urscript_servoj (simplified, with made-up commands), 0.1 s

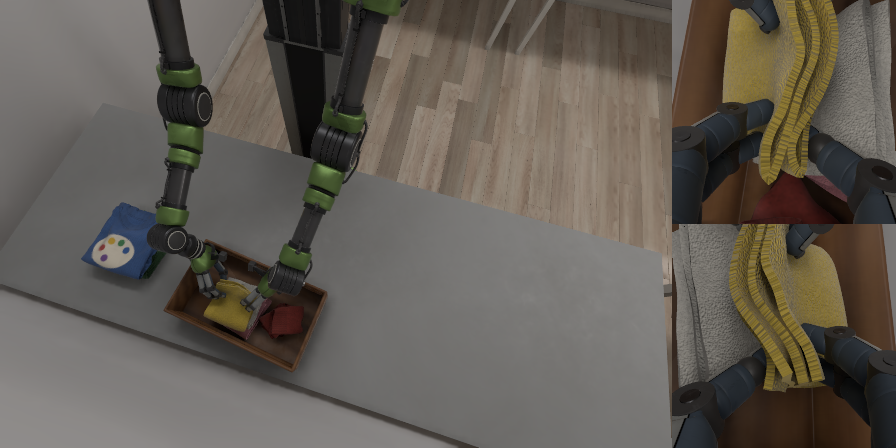R joints -6 22 52 25 -75 -20, 648 -57 871, 58 51 -64, 75 -3 66, 9, tips 0 -8 147, 12 15 147, -12 20 146. L joints -7 25 46 25 -74 -24, 652 34 871, 54 -55 -63, -75 3 -66, 8, tips 0 10 147, 12 -14 148, -12 -17 146. Torso joints 788. Base. Camera 683 307 1835, -33 -9 -94, -28 96 1
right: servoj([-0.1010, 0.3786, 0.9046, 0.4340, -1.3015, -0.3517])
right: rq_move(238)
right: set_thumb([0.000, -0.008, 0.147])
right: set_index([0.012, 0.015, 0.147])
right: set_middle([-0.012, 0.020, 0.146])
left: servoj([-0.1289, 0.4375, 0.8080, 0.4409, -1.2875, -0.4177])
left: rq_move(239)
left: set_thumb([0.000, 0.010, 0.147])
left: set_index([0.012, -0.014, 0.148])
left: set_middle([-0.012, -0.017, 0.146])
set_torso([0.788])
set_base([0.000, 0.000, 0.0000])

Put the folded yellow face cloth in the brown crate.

right: servoj([-0.1001, 0.3809, 0.9000, 0.4353, -1.3083, -0.3509])
right: rq_move(255)
right: set_thumb([0.000, 0.003, 0.142])
right: set_index([0.012, 0.005, 0.144])
right: set_middle([-0.012, 0.015, 0.145])
left: servoj([-0.1294, 0.4388, 0.8062, 0.4399, -1.2941, -0.4125])
left: rq_move(255)
left: set_thumb([0.000, 0.001, 0.143])
left: set_index([0.012, -0.005, 0.145])
left: set_middle([-0.012, -0.012, 0.146])
